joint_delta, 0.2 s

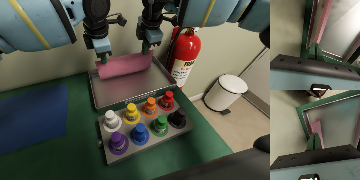R joints 140 29 -100 80 -85 80 -48, 648 -167 116, 24 4 -97, -96 -14 -24, 2. L joints 133 7 -88 70 84 -91 -19, 627 8 118, 25 3 -97, -96 -14 -25, 2. Torso joints 297. Base. Head -14 50. Camera 222 -18 393, 62 -15 -77, -24 -97 0

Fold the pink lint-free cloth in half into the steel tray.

R495517494539493498526499 L488512497539496500525502 B500500500
